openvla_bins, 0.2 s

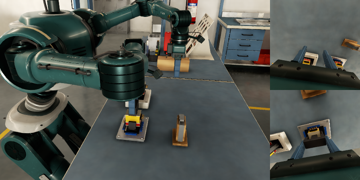R -5 55 829, 0 90 43, -15 42 -89, 65. L 171 -78 958, -1 90 43, -15 43 -89, 55. Base. Camera 505, 1 -90 -43

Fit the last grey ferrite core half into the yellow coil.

128 131 129 128 128 128 127 128 128 128 128 128 128 128 128 128 128
